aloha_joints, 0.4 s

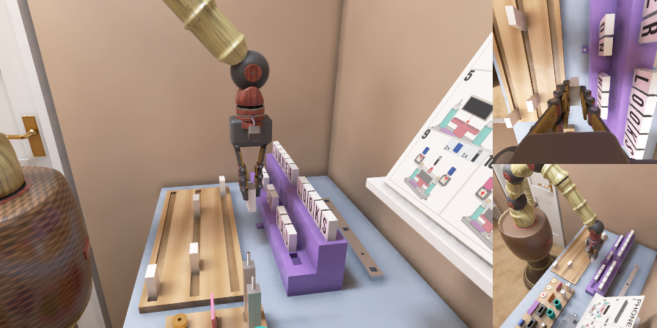R joints 9 20 31 88 1 42 -89, 604 -86 967, 0 1 -100, 98 -18 -1, 17. Torso joints 274. Base. Camera 395 -714 1303, 28 88 -38, 95 -31 -2
[0.153, 0.342, 0.542, 1.533, 0.013, 0.728, -1.553, 0.13, 0.274, 0.000, 0.000, 0.000]

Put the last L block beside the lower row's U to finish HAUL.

[0.289, 0.428, 0.465, 1.392, 0.001, 0.859, -1.680, 0.09, 0.274, 0.000, 0.000, 0.000]
